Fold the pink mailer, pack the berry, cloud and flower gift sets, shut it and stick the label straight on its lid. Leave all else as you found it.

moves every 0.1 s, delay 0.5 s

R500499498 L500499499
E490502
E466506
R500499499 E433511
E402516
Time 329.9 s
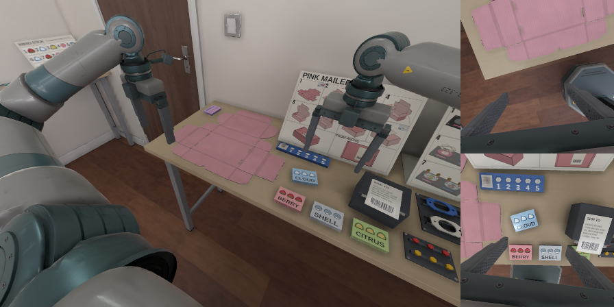C541 R571588346500600500578500438128e618532275 L442584370500600500578500438128e374553337 E539541

E383519
E381519
E396517
E426512
hold
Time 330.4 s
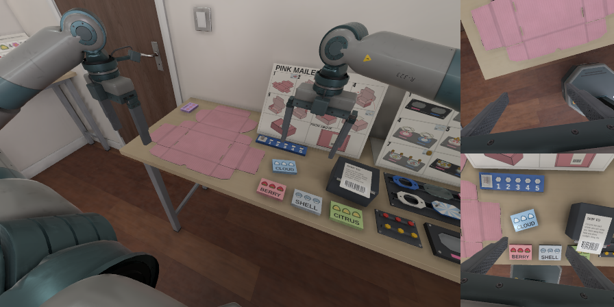C543 R542588360500600500591500458128e603531302 L411583353500600500591500458128e352553305 E525543

hold
hold
hold
hold
hold
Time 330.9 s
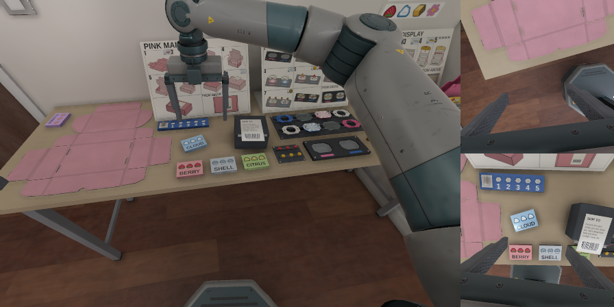C548 R475586365500600500600500506128e557530343 L363581297500600500600500505128e334551227 E497548

hold
R501498499 L502497499
R501493499e498495500 L502493499e500494501
R501486499e498488500 L501486499e500487501
R501478499e498480500 L501478499e500479500
R502472499e498474500 L501471499e500473501
R502465499e498470499 L501465499e500469503
R502466499e498471499 L501465499e500470503
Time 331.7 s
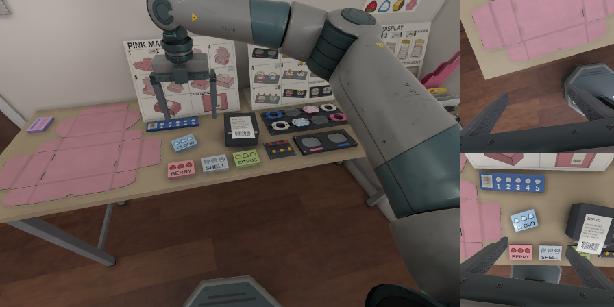C548 R471586364500600500600500509128e553529345 L361581292500600500600500509128e334551221 E495548

R501471499e498474500 L501471499e500473502
R501472499e498474500 L501471499e500473501
R500471499e498473500 L501471499e500472501
R501470499e498472500 L501470499e500470501
R501470499e498472500 L502470499e500470500
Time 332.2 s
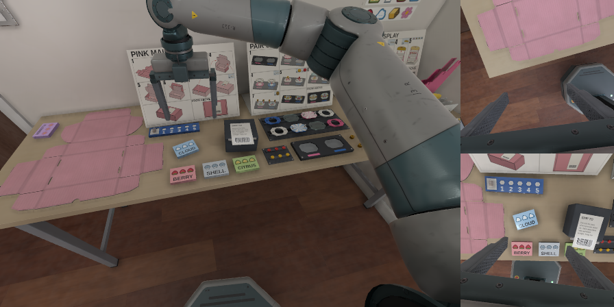C548 R471584364500600500600500509128e553528345 L361580292500600500600500509128e334550222 E495548

R501470499e498472500 L502469499e500470501
R501471499e498472500 L501470499e500470501
R501470499e498472500 L501469499e500470501
R501469499e498472500 L501469499e500470501
R501470498e498472500 L501470499e500470501
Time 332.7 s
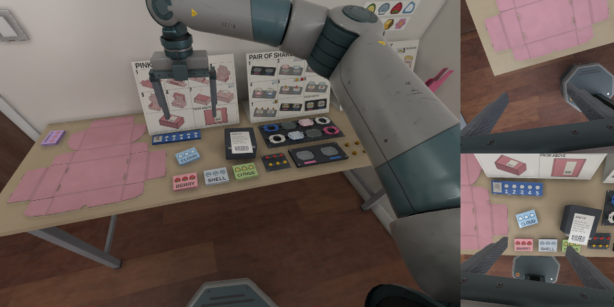C548 R471584364500600500600500509128e553530344 L361580292500600500600500509128e334552222 E495548

R501472498e498473500 L501472499e500471500
R502477499e499476501 L501476499e500473499
R502483499e498483501 L502483499e500480498
Re497491501 L502490499
hold
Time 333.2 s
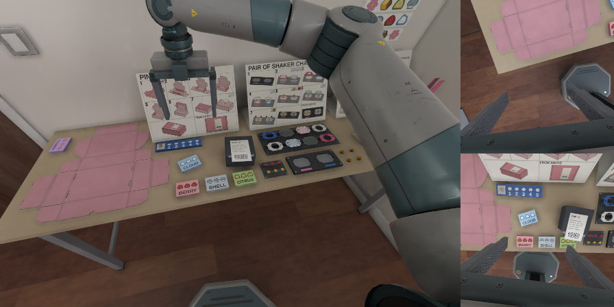C548 R471584364500600500600500509128e553530344 L361579292500600500600500509128e334552222 E495548

hold
hold
R501498499
hold
hold
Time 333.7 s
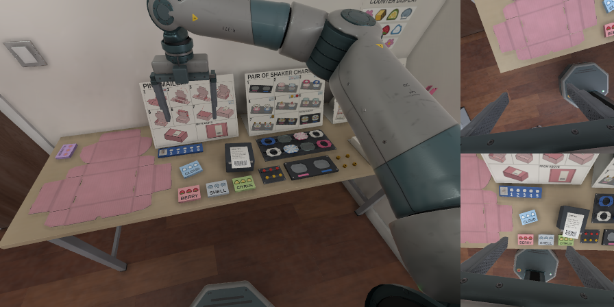C548 R471586364500600500600500509128e553530345 L361581292500600500600500509128e334551221 E495548

B500501500
B499506501
B497514503
B495523504
B493531506
B492538507
B490544508
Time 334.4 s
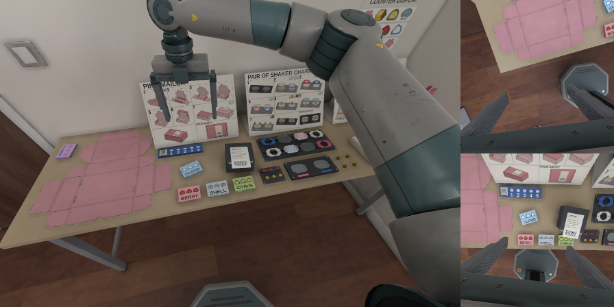C548 R471586364500600500600500509128e553530345 L361581292500600500600500509128e334551221 E495548

B489550509
B488554510
B488558511
B487560511
B487561511
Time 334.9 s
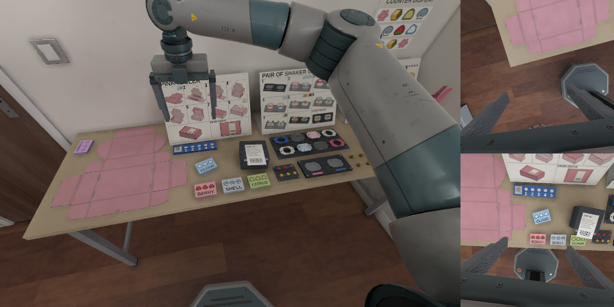C548 R470586364500600500600500509128e555530345 L360581292500600500600500509128e336551222 E495548

B487561511
B487560511
B487558511
B488554511
B490550509
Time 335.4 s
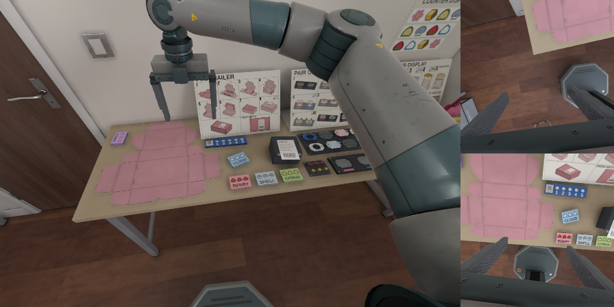C548 R470586364500600500600500509128e557530345 L361581292500600500600500509128e338551223 E495548

B491544508
B492537507
B493530506
B495523504
B497515503
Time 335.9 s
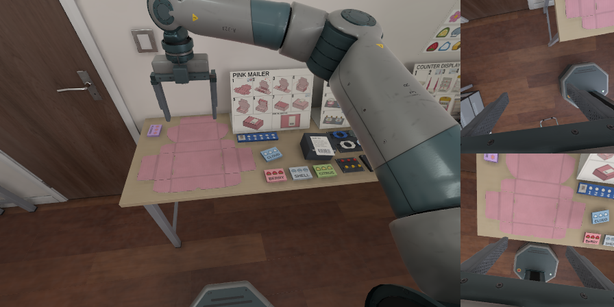C548 R471586364500600500600500509128e557530346 L361581293500600500600500509128e338551223 E495548

hold
hold
hold
hold
hold
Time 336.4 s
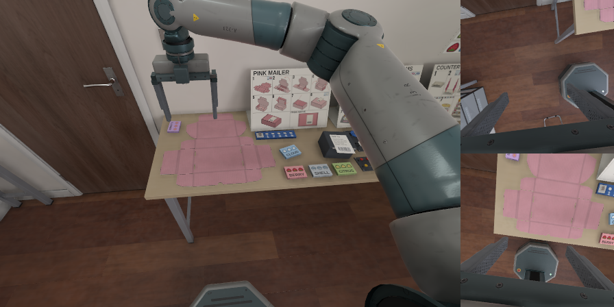C548 R471586364500600500600500509128e555530345 L361581293500600500600500509128e336551222 E495548

hold
hold
hold
hold
hold
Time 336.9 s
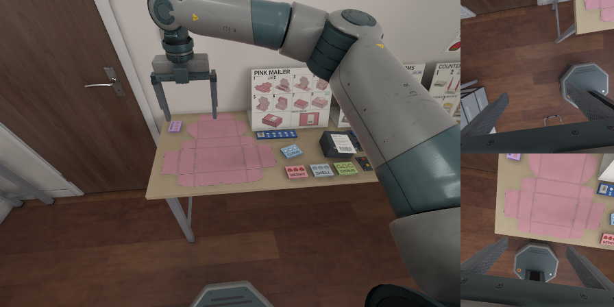C548 R471586364500600500600500509128e553530345 L361581292500600500600500509128e334551221 E495548

hold
hold
hold
L501499499
hold
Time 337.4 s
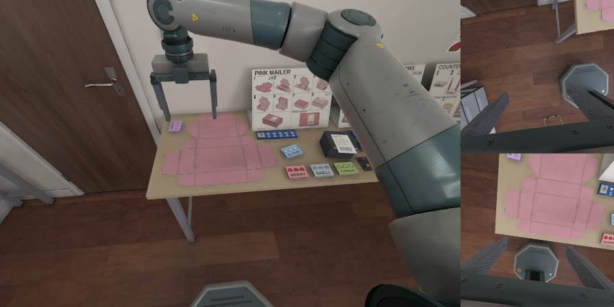C548 R471586364500600500600500509128e553530345 L361581292500600500600500509128e334551221 E495548

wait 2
L500500499500499499500
L499501499
L499502499500498499500
L499503499501497499500
L498504499501497498500
L498505499501497498500
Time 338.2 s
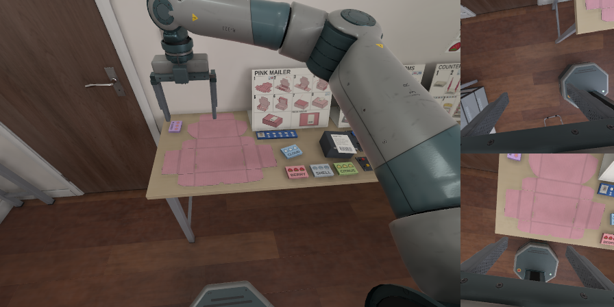C548 R471586364500600500600500509128e553530345 L361581292500600500600500509128e334551221 E495548

Re497500500 L497507499501497497500e500509497
L497508499500496497500e501511498
L497509500501495496500e501512498
L497510501501495496500e501512497
L497511501501495496500e501513496
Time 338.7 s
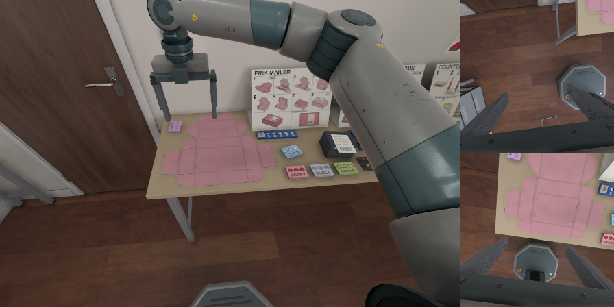C548 R471586364500600500600500509128e553530345 L360583293502600500599498512128e334552220 E495548

L498512502501495496500e501514497
L499514503501495495500e502516500
L500516504501495494500e502517500
L500517505501495494500e502518500
L501519506501495494500e502519500
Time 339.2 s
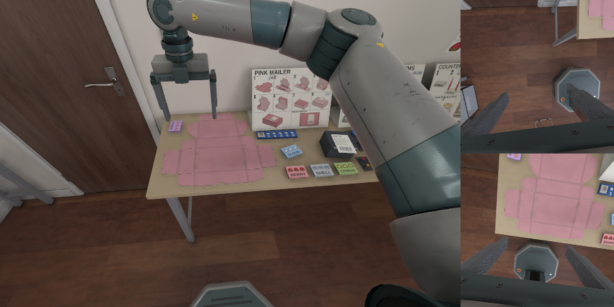C548 R471586364500600500600500509128e553529345 L358587293507600501598492518128e335556218 E495548

L502519508501495494500e502519502
L504520510501496493500e503521505
L506521512501496493500e503522507
L508522514501496493500e504524510
L510523516501497493500e504524511
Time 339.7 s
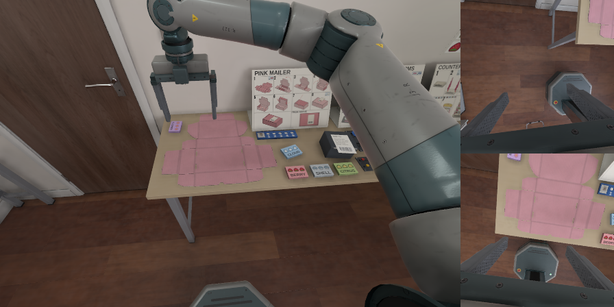C548 R471586364500600500600500509128e553530345 L357593295515599503596485525128e335563217 E495548

L512523518501497493500e505525515
L514523520501498492500e505524516
L516522523501498492500e506525521
L519522525501499493500e506524523
L521521527501500493500e507523526
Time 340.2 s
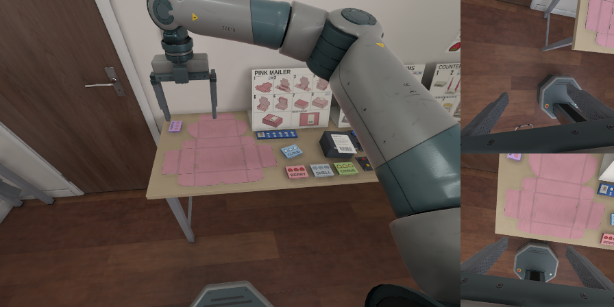C548 R471586364500600500600500509128e553529345 L359602299524597505592476530128e336572219 E495548

L524521529501501494500e507521528
L526519531501501494500e508520531
L528517532501502495500
L530515533501502495500
L531514534501503496500e510514538
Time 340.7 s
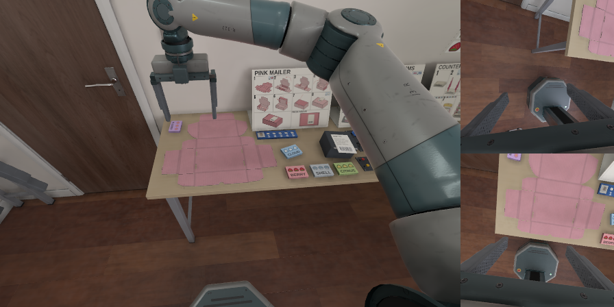C548 R471586364500600500600500509128e553529345 L364612308534594506588466532128e339582226 E495548

L533512535500503497500e510511540
L534509536500504498500e510507541
L535507536501504498500e511505542
L535505536501505499500e511501542
L535504535501505500500e512499542
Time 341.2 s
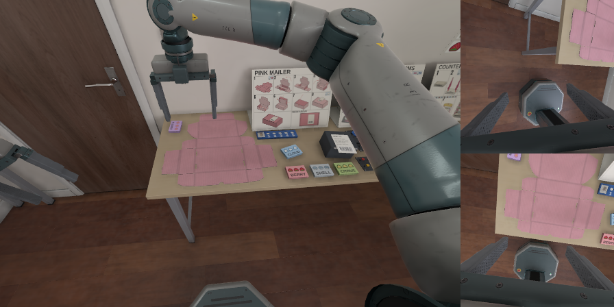C548 R471586364500600500600500509128e553529345 L374619321541591505586459530128e341589237 E495548

L535502533501505501500e512496543
L535500532500505502500e513494542
L534499531500505503500e513491542
L532497530500505503500e513488541
L530496529501504504500e513486540
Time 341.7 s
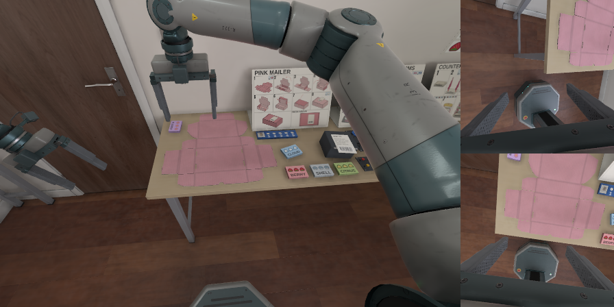C548 R471586364500600500600500509128e553529344 L387623336544590502587457525128e345592253 E495548

L528495527501504505500e513483538
L526494526501504506500e513481537
L524493524501504506500e513479535
L522492523501504507500e513478533
L519491522501503507500e513477531
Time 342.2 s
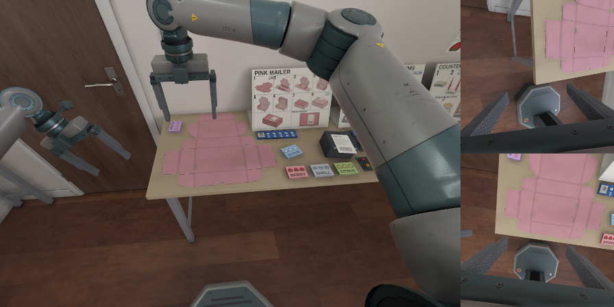C548 R471586364500600500600500509128e553529344 L401624350541591498590460518128e351588273 E495548

L516491520501503507500e513477529
L513491519501502507500e512477526
L512490518502502508500e512476525
L510490517502502508500e511476522
L508490515502502508500e511475521
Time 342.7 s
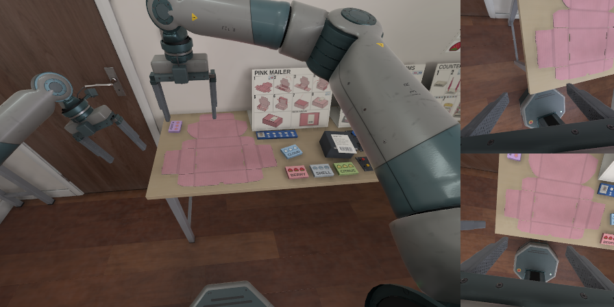C548 R471586364500600500600500509128e553529344 L410622359534594497593467513128e355582284 E495548

L506490514502501507500e511478519
L505490513502501507500e510480516
L503490512502501506500e509481514
L502490510502501506500e508482512
L502491509501500506500e508483511
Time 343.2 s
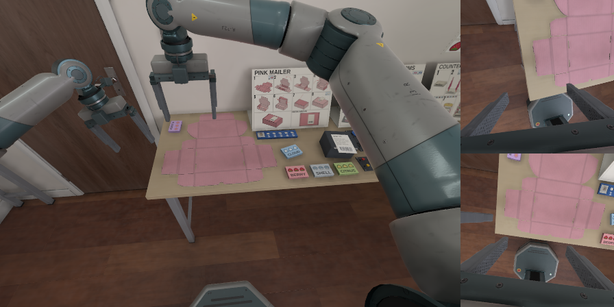C548 R470586364500600500600500509128e553529344 L414619367524597497597477510128e359572294 E495548

L501492508501500505500e508484511
L501493507501500504500e507487509
L501493506501500504500e506490507
L501494504501500503500e506492507
L501495502
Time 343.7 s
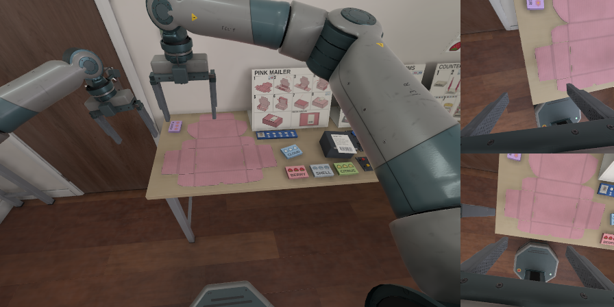C548 R470586364500600500600500509128e553529344 L416616372515599499599485508128e362564300 E495548

L500497501
L500497500501500501500
hold
L501498499
hold
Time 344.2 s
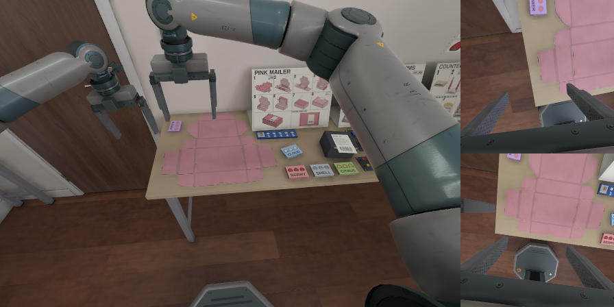C548 R470586363500600500600500509128e553529344 L416613375510600500599490508128e364558303 E495548

hold
hold
hold
L502498498
hold
hold
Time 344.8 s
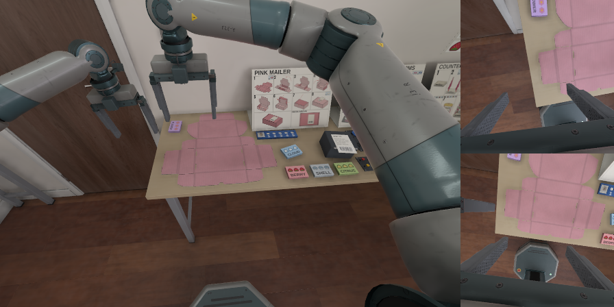C548 R470586363500600500600500509128e553529344 L415613375509600501599491508128e364557303 E495548

hold
R511517495 L522506503500500499500
R522535492500500500484 L542515507500500498484
R532551489 L559522511500500497500
R536555489500501501474 L566524512500500497473e536516529
R536557488 L567525512500500497500e538516528
R534557486500500500474 L567524511501500497474e540514528
R534557486500500500500 L566525511501500497500
R534557487500500500475 L566525512501500497474
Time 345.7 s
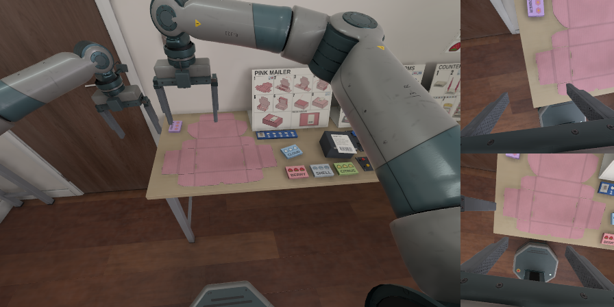C548 R473590363500600500600500509112e556532345 L421615376510600501599490508113e367558306 E495548

R535558487 L567525512501500496500
R533558486500501500475 L566526512501500497475
R527560483 L559534511501500497500
R517560480500500500493 L550543508501500497493
R506561476500500500500 L533555505501500496500e529531505
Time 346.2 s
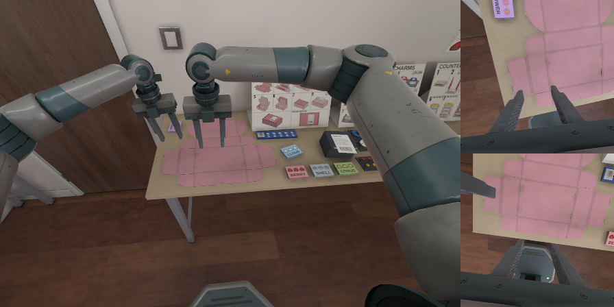C548 R486613358500600500600500509060e570545346 L446625381513599501599487508060e381564316 E495548

R497557474 L518559502
R494542479 L506546500501500497500
hold
L500510499
hold
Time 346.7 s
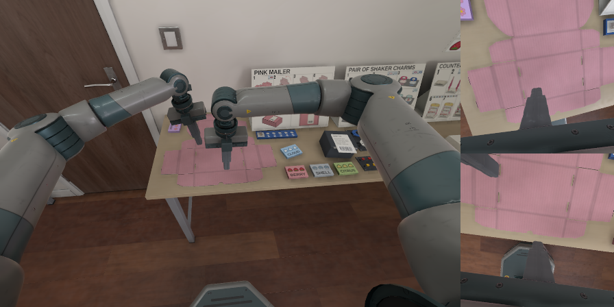C548 R497637353500600500600500508000e581560344 L470637386517598501598483508000e398573325 E495548

hold
hold
hold
hold
hold
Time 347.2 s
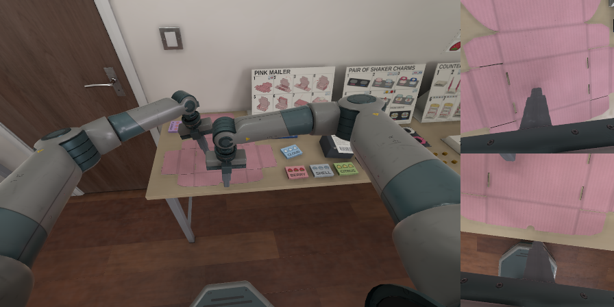C548 R497653346500600500600500508000e580570343 L475654387521598501597479508000e403581324 E495548

R500498499 L499498499
hold
hold
L500499499
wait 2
R502505500 L503510501
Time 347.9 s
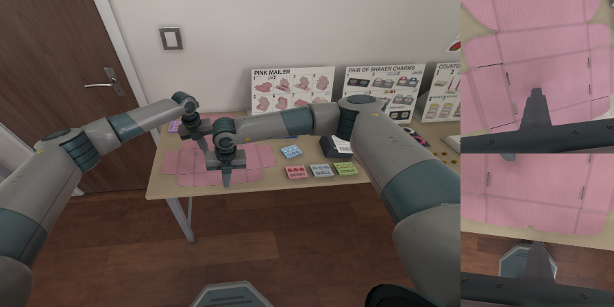C548 R496653346500600500600500508000e580570343 L475654387521598502597479508000e402582324 E495548

R503511501 L506519503500499500500
R505516502 L506523503
R505517503500499500500 L504521501
R505517503 L501518500
R504516503 L500515499
R503511502 L500509499
hold
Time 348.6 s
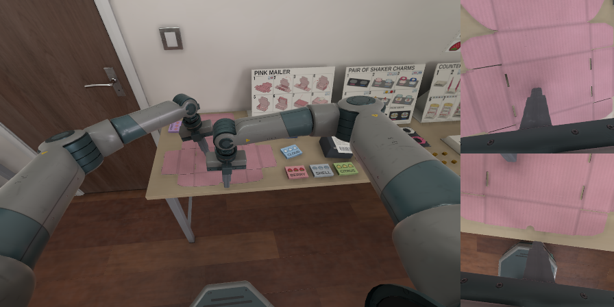C548 R497655347500600500600500508000e580571343 L475658388521598501597479508000e404583324 E495548

R501503501
L500507499
hold
hold
R500504502 L500512499
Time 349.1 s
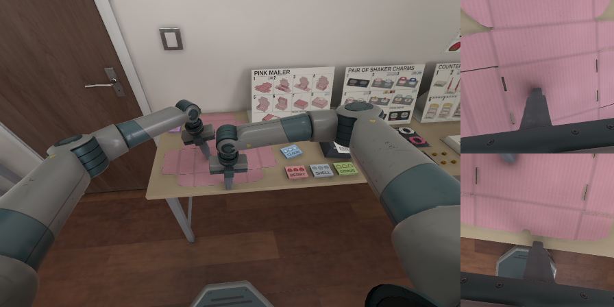C548 R498661348500600500600500509000e581575342 L476663389521598502597479508000e406587324 E495548

R500509505 L500516499
R500509509 L500517497
R499506513 L500517495
R499501511
R499498508
R500495505
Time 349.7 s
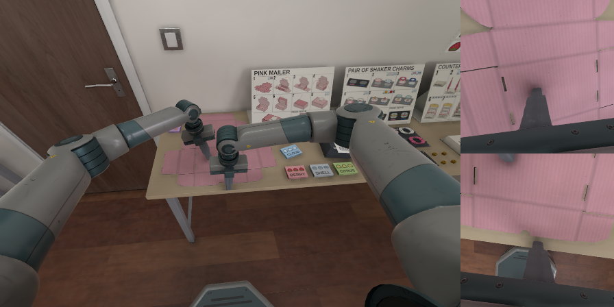C548 R499662349500600500600500509000e581575342 L476663389521598502597479508000e406587324 E495548

R500491504
R500490500
R501493496
R501502495
R501510496
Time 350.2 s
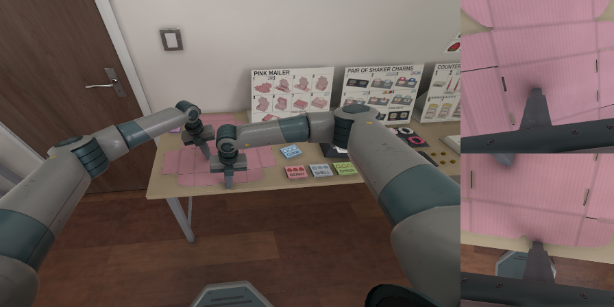C548 R498663352500600499600500509000e580576343 L476663390521598503597478508000e406587325 E495548

R500510502500499500500
R499506508
R499502509
R499501508
R499498507
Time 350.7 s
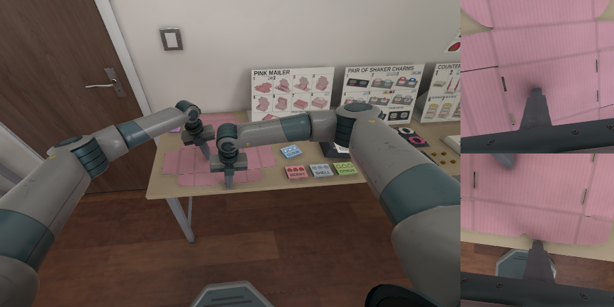C548 R499662351500600500600500509000e581575343 L476663389521598503597478508000e406587324 E495548

R499495507
R499492507502500500500
R499489507504501501500
R499487507508500501500 L501517495
R499485509511500502500 L501517496
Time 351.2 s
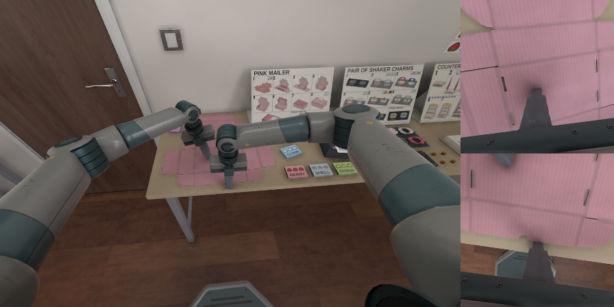C548 R498663352500600499600500510000e580576343 L476663390521598503597478508000e406587325 E495548

R499486508515500501500 L500517497
R499486507518500502500 L500517498
R499486509522500502500
R499486512524500502500
R498486516525500502500
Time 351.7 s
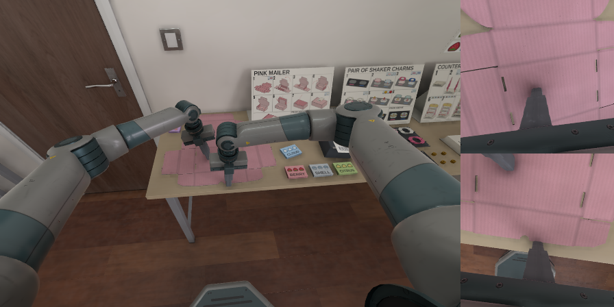C548 R498660354500600503600500509000e580575343 L476663390521598503597478509000e406587324 E495548

R498487520525500503500
R497489523525500503500
R497492526524500503500
R497495528523500502500
R497498530520500502500
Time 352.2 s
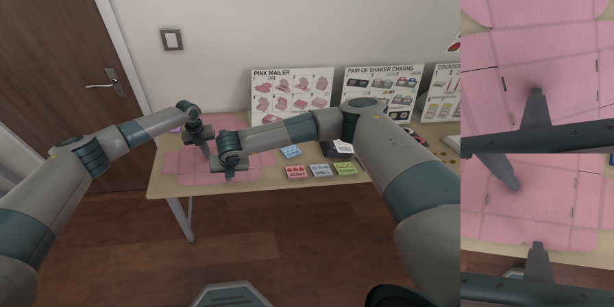C548 R498655357497595530600500509000e582572344 L476663390521598502597478509000e406587325 E495548

R497502532514500501500
R498506532508500501500
R497509531
R498512528
R498511524
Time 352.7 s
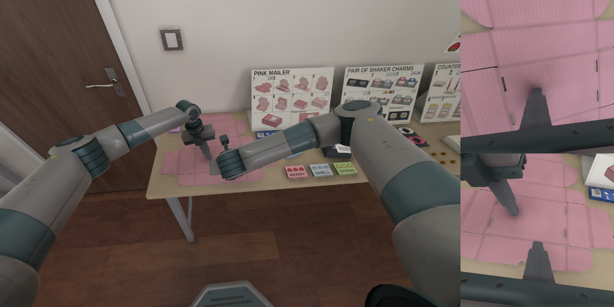C548 R497651367494580559600500509000e581574343 L476663390521598502597479509000e406587325 E495548

R499509519
R499506512
R500502504
R501496492
R502489480
